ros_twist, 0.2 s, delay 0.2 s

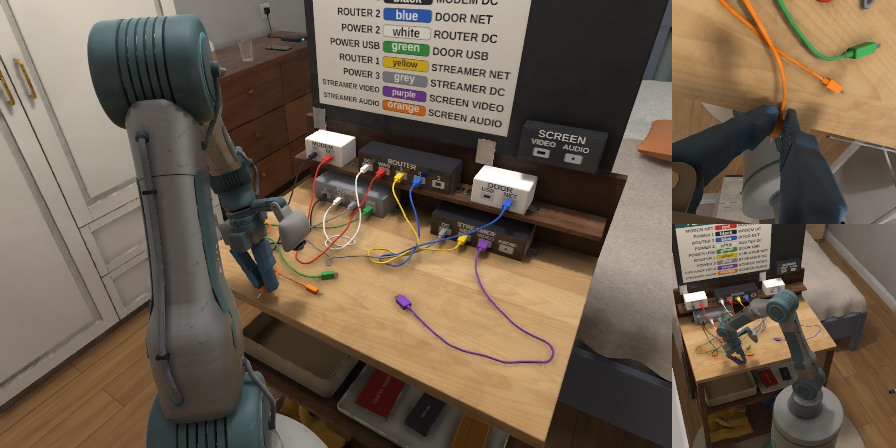R 385 159 39, -11 -29 -95, 0 -96 29, 10. Base. Camera -169 -275 645, 74 37 -56, 41 -91 -5

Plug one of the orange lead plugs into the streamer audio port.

twist: {linear: {x: 0.006, y: -0.005, z: 0.012}, angular: {x: -0.01, y: -0.01, z: -1.13}}
gripper: {position: 0.006}
cmd_vel: {linear: {x: 0.000, y: 0.000}, angular: {z: 0.00}}
